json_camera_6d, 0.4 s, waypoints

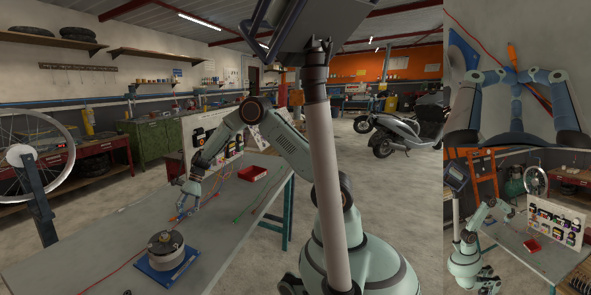R -170 290 876, -32 92 -24, 49 37 79, 2, tips 0 -8 130, 9 3 133, -9 4 132. Base. Camera 1333, -5 -96 -28
{"arm": {"position": [-0.170, 0.290, 0.876], "rotation": [-0.812, -0.135, 0.568, 0.489, 0.374, 0.788], "gripper": 0.002, "thumb": [0.000, -0.008, 0.130], "index": [0.009, 0.003, 0.133], "middle": [-0.009, 0.004, 0.132]}, "base": [0.000, 0.000, 0.000]}

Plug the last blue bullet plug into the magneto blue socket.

{"arm": {"position": [-0.171, 0.270, 0.870], "rotation": [-0.810, -0.135, 0.571, 0.493, 0.372, 0.787], "gripper": 0.000, "thumb": [0.000, -0.006, 0.130], "index": [0.001, 0.001, 0.128], "middle": [-0.002, 0.001, 0.128]}, "base": [0.000, 0.000, 0.000]}
